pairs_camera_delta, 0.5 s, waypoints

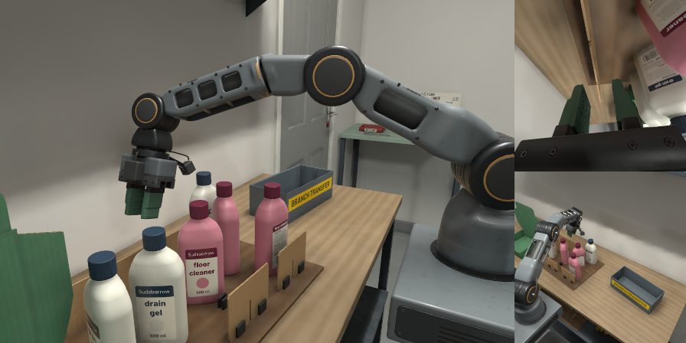R -222 75 705, -15 99 -1, 89 13 -43, 30. Base. Camera 456, 0 -96 -28

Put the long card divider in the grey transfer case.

position x=-17 y=+62 z=+12 rotation rx=-0.9 ry=+4.5 rz=+2.5 | base forward=+0 left=+0 turn_left=+0.0
